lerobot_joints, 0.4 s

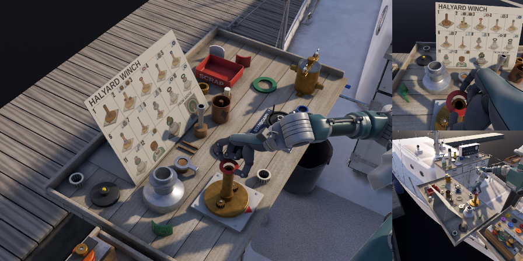R joints 68 52 -62 125 54 -69 86, 516 -35 154, 5 53 -85, 100 -8 1, 28, tips 16 18 107, 16 77 108, 6 45 64, -11 43 57, -22 42 52. Torso joints 662. Base. Camera 7 580 1094, 50 -49 -71, -69 -72 1
{"j1.pos": 67.6, "j2.pos": 51.6, "j3.pos": -61.9, "j4.pos": 125.2, "j5.pos": 54.1, "j6.pos": -68.6, "j7.pos": 86.4, "grip.pos": 29, "thumb_x.pos": 16.3, "thumb_y.pos": 17.9, "thumb_z.pos": 107.2, "index_x.pos": 15.9, "index_y.pos": 77.2, "index_z.pos": 107.8, "middle_x.pos": 6.1, "middle_y.pos": 45.2, "middle_z.pos": 63.6, "ring_x.pos": -10.5, "ring_y.pos": 42.6, "ring_z.pos": 56.6, "little_x.pos": -21.8, "little_y.pos": 41.6, "little_z.pos": 51.8, "t1.pos": 661.6, "forward.pos": 0.0, "left.pos": 0.0, "turn_left.pos": 0.0}

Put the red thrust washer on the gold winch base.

{"j1.pos": 64.0, "j2.pos": 54.0, "j3.pos": -60.7, "j4.pos": 125.7, "j5.pos": 53.3, "j6.pos": -62.7, "j7.pos": 87.1, "grip.pos": 14, "thumb_x.pos": 16.6, "thumb_y.pos": 28.3, "thumb_z.pos": 104.9, "index_x.pos": 16.9, "index_y.pos": 66.7, "index_z.pos": 104.7, "middle_x.pos": 6.1, "middle_y.pos": 45.2, "middle_z.pos": 63.5, "ring_x.pos": -10.7, "ring_y.pos": 42.8, "ring_z.pos": 56.2, "little_x.pos": -21.4, "little_y.pos": 41.6, "little_z.pos": 51.8, "t1.pos": 661.6, "forward.pos": 0.0, "left.pos": 0.0, "turn_left.pos": 0.0}
